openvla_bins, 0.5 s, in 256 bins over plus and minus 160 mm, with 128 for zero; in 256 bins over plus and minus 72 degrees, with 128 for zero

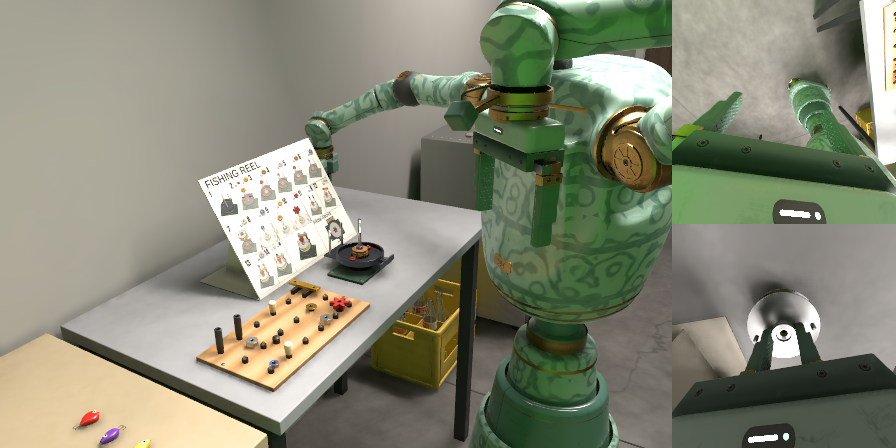R -34 -87 1817, 5 92 38, 49 -35 80, 32. L 206 -9 709, 4 92 38, -30 -35 89, 110. Base. Camera 670, -4 -92 -38

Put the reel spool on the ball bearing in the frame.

193 105 79 128 130 129 41 128 128 128 128 128 128 255 128 128 128
